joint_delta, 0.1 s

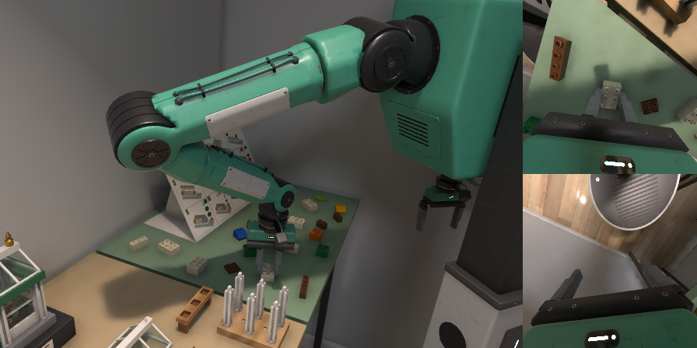R joints -27 22 -16 132 12 -100 35, 247 -235 41, -1 0 -100, 14 99 -1, 110. L joints 7 73 -72 130 29 -61 48, 215 336 19, 1 0 -100, 37 93 0, 31. Torso joints 791. Base. Camera -521 694 608, 85 -37 -38, -37 -93 7

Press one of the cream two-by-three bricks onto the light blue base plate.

L502510503515506494501490 B500500500
